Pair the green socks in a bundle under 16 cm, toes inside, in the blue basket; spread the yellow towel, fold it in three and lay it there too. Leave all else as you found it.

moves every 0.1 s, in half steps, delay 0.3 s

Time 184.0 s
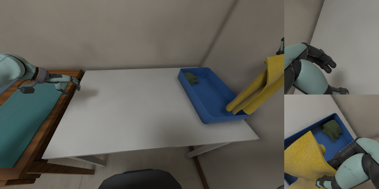C550 R617539318509594467475534591007t514520605i518540605m503540606e626520246 L415589330500600499429499430041t512487605i518434605m504435605e371556248 E494537

hold
hold
hold
hold
hold
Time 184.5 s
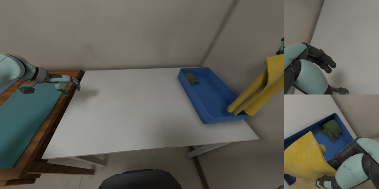C550 R617539318510594467475534591007t514520605i518540605m503540606e626520246 L415589330500600499429499430041t512487605i518434605m504435605e371556248 E494537

R498498500
R498498502
R498498506
R498500508
R498502510
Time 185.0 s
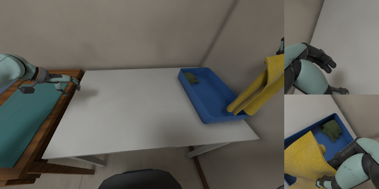C550 R617539319510594467475534591007t514520605i518540605m503540606e626520247 L415589330500600499429499430041t512487605i518434605m504435605e371556248 E494537

R497504512
R497508512
R498516510
R498528504
R498540498
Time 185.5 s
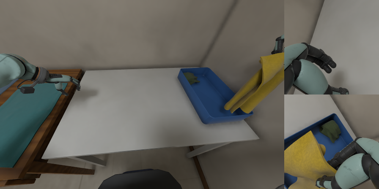C550 R616540322509594467475534591007t514520605i518540605m503540606e625519249 L415589330500600499429499430041t512487605i518434605m504435605e371556248 E494537

R500552490
R501562484502502500500
R501568488
R500572500504504502500
R499576520508508502500
